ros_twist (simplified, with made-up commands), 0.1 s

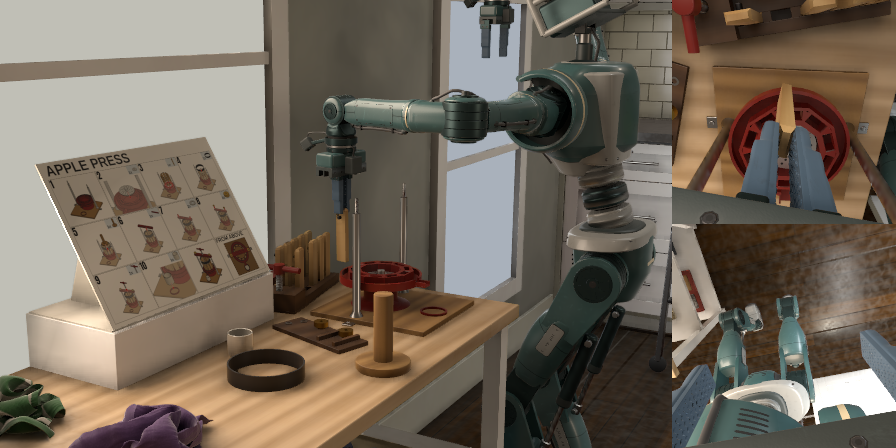R 314 -161 523, 0 0 -100, 0 -100 0, 110. L 391 494 214, 0 0 -100, -19 -98 0, 10. Base. Camera -605 2162 601, 51 -84 -21, -86 -52 0

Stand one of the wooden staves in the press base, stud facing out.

right_twist: {linear: {x: 0.000, y: 0.000, z: 0.000}, angular: {x: 0.00, y: 0.00, z: 0.00}}
right_gripper: {position: 0.110}
left_twist: {linear: {x: -0.116, y: -0.005, z: 0.020}, angular: {x: 0.00, y: 0.00, z: 1.36}}
left_gripper: {position: 0.007}
cmd_vel: {linear: {x: 0.000, y: 0.000}, angular: {z: 0.00}}
